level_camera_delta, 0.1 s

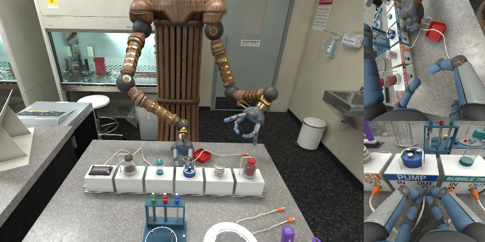R 17 765 885, 1 47 -88, -72 62 32, 3, tips 0 -9 177, 10 3 178, -1 13 178, -13 0 179. L 334 635 1036, -57 75 -34, -41 10 91, 36, tips 0 28 163, 146 0 157, 0 -28 163, -144 0 160. Base. Camera 812, 1 47 88, 100 -2 0

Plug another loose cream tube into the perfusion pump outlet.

R497499490498501500497t500528479i458497463m501458465r545500462 L500501499500500500501i500500500m500500500r497500497 B500500500
